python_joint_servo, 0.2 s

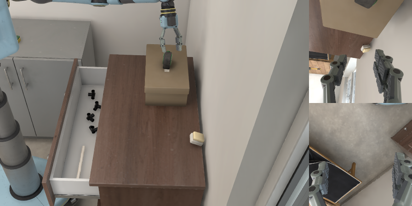R joints -49 147 116 113 -23 39, 379 -366 1099, 0 0 -100, 0 100 0, 104. L joints 27 66 67 82 -86 -50, 489 635 1217, 44 -26 -86, 50 86 0, 51. Torso joints 650. Camera 1317 -320 2174, -48 51 -71, 70 72 3
right.servo_j([-0.863, 2.564, 2.032, 1.969, -0.395, 0.683])
right.gripper.move(0.104)
left.servo_j([0.465, 1.159, 1.169, 1.439, -1.499, -0.866])
left.gripper.move(0.051)
torso.move(0.650)

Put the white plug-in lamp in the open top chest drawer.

right.servo_j([-0.863, 2.563, 2.031, 1.970, -0.395, 0.681])
left.servo_j([0.514, 1.107, 1.271, 1.326, -1.467, -0.612])
